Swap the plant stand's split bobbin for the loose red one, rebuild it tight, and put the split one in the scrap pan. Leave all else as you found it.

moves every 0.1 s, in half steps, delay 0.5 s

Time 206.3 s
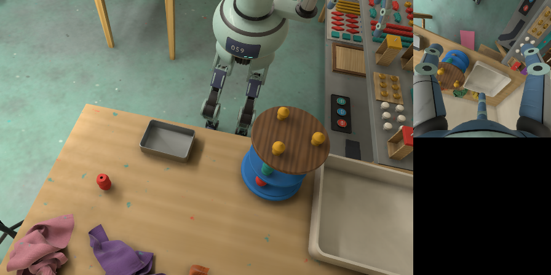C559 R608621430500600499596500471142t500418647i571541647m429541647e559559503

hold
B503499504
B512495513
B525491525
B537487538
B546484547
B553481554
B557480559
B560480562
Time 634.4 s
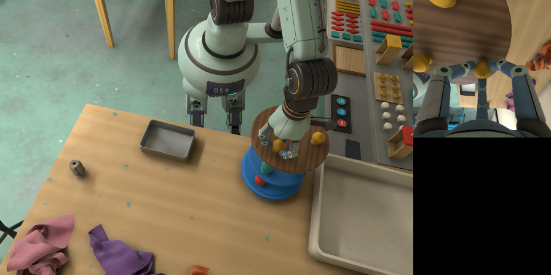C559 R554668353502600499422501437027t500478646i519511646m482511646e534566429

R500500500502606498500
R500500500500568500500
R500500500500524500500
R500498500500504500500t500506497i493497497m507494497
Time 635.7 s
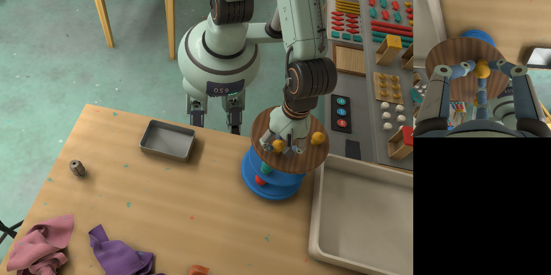C559 R554668353502600499424502565029t500477646i519511646m481511646e534566429

R500500500498390502500i502501501m498501501
R500500500498386502500
R500500500498386500500i501501501m499501501
R500500500498384500500t500499500
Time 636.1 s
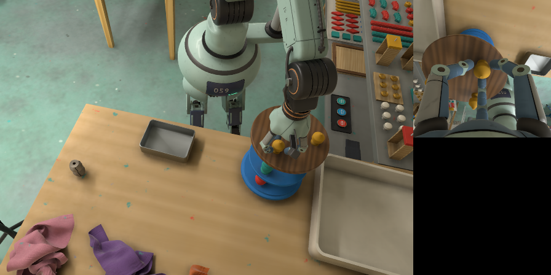C559 R554668353502600498409503542035t500473646i522512646m478512646e534566429

R500500500498384502500
R500500500498386502500
R500500500500386502500
R500500500498384502500
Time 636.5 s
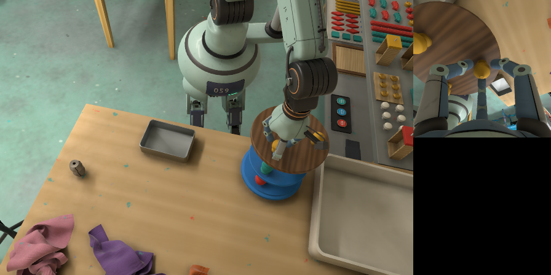C559 R554668353501600498408501462038t500473646i524513647m476513646e534566429

R500500500498382500500
R500500500498386502500
R500500500498384502500
R500500500498384502500
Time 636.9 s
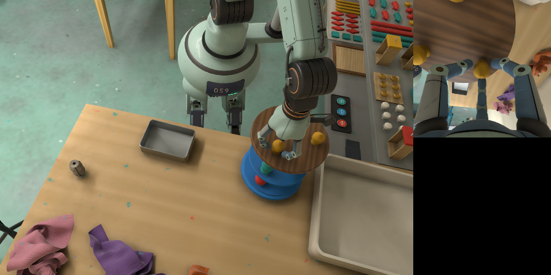C559 R554668353502600498470499405040t500472646i524514647m476514647e534566429

R500500500498384502500
R500500500500382502500
R500500500500384502500
R500500500498386500500
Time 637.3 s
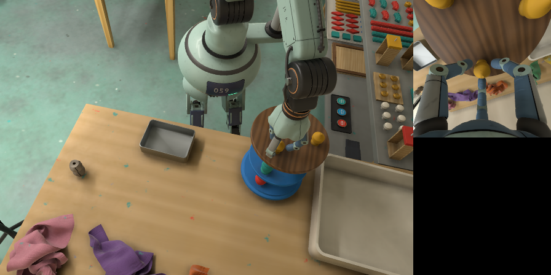C559 R554668353502600498554497416040t500472646i524514647m476514647e534566429

R500500500498386500500
R500500500498384502500
R500500500498384502500
R500500500498384502500
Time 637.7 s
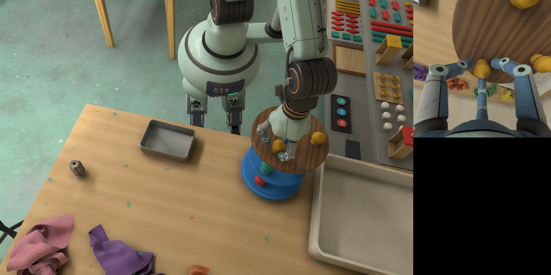C559 R554668353501600499599498488040t500472646i524514647m476514647e534566429

R500500500498394500500
R500500500498434500500
R500500500498476500500
hold
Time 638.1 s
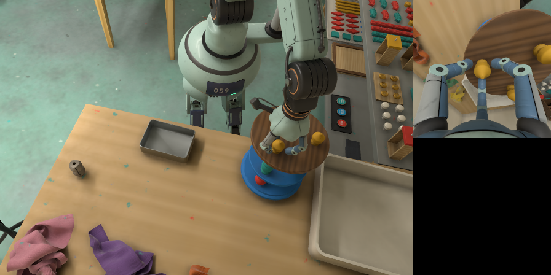C559 R554668353502600499573500568040t500472646i524514647m476514647e534566429

hold
Rt500504501i495497500m505497500
hold
Rt500505500i495497500m505497500
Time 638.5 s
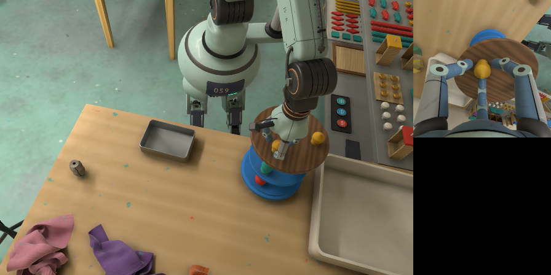C559 R554668353502600498520501598040t500472646i524514647m476514647e534566429

Rt500502499i498499499m502499499
Rt500504498i494497497m505497497
Rt500506497i490495495m509495495
R500500500500508500500t500505498i492496496m508496496
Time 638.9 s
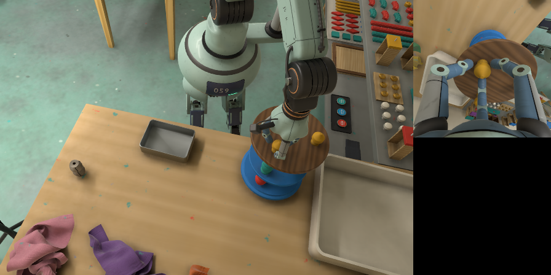C559 R554668353502600498519502598033t500475647i521512647m479512647e534566429

R500500498502548500500i492496497m507496497
R500498498502592500500
R500498500502612498500m507495497
R500500500502616498500t500505499i490495496m508494497
R500500500502616498500t500506498i489495495m509494496
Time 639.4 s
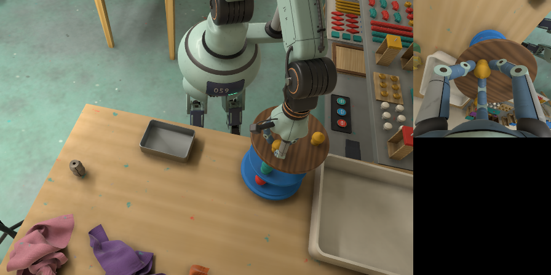C559 R554669353502600498520502598028t500478646i519511646m481511646e534566429

R500500500502614500500t500507498i488495495
R500500500502616500500t500507497
R500500500502616498500
R500500500502616498500
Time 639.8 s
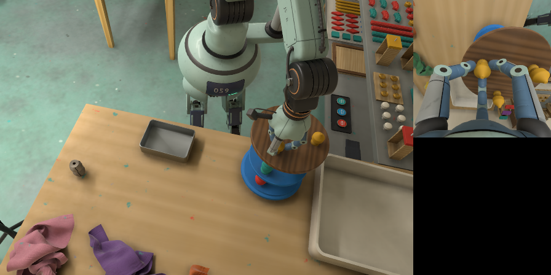C559 R554669353502600498577500564028t500478646i519510646m482511646e534566429

R500500500502616498500
R500500500502616498500
R500500500502614498500
R500500500502618498500
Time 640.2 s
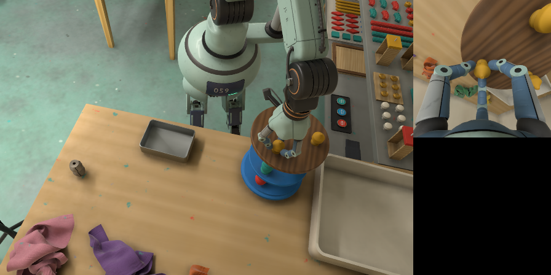C559 R554669353501600498598499482027t500478646i519510646m482511646e534566429

R500500500502616498500
R500500500502616498500
R500500498502616500500
R500500498502616500500
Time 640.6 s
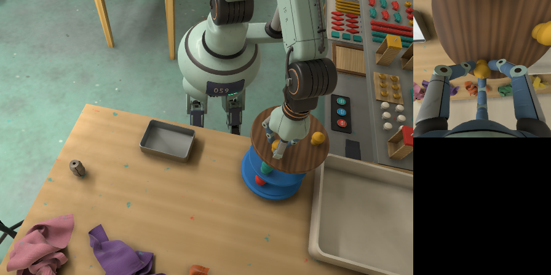C559 R554669353502600498559498420027t500478646i519510646m482511646e534566429

R500500500500614498500
R500500500500614498500
R500500500502616498500
R500500498502616498500
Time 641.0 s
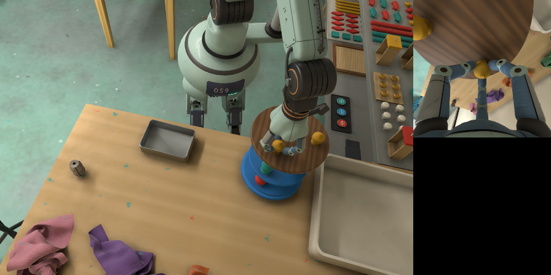C559 R554669353502600499465499406027t500478646i519510646m482510646e534567429

R500500498502616498500
R500500500502614500500
R500500500502608500500
R500500498500568500500
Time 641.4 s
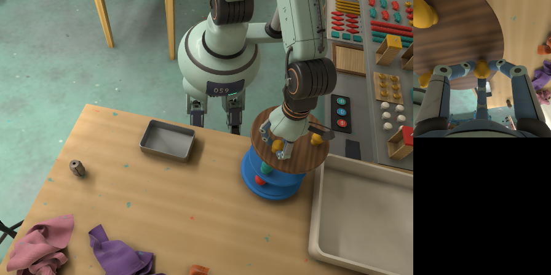C559 R554669353502600498406501466027t500478646i519510646m482510646e534566429

hold
hold
R500500500500500500500
hold
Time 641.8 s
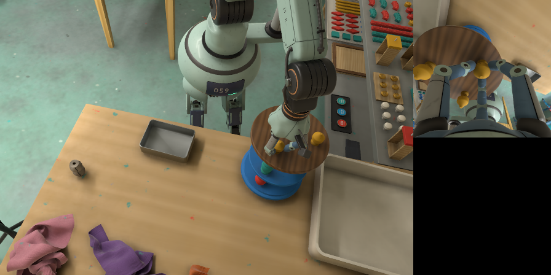C559 R554669353501600499413502549027t500478646i518511646m481510646e534566429

Rt500505498i493496497m508496497
R500500500500498500500t500502499i497498499m503499499
R500498500500496500500t500499500i501501500m499501500
R500500500500492500500t500497500i502502500m497502500
R500500500500482500500t500496500i503502500m497502500
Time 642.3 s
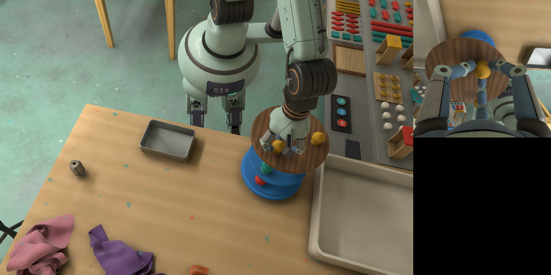C559 R554669353501600498425502566027t500478646i518511646m481510646e534566429

R500500500498450500500
R500500500498418500500i503501500m498501500
R500500500498398500500m498501500
R500500500498392502500t500499500i502501500
R500500500498388502500
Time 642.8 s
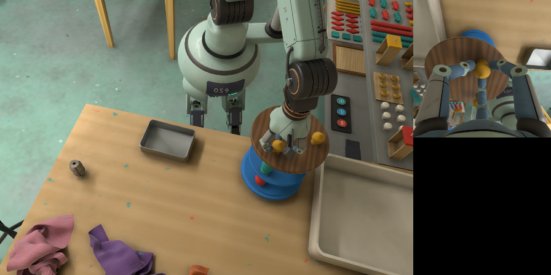C559 R554669353501600498422502562032t500476646i520512646m479512646e534566429

R500500500498386502500t500499501m499501500
R500500500498386502500
R500500500500384502500
R500500500500382502500
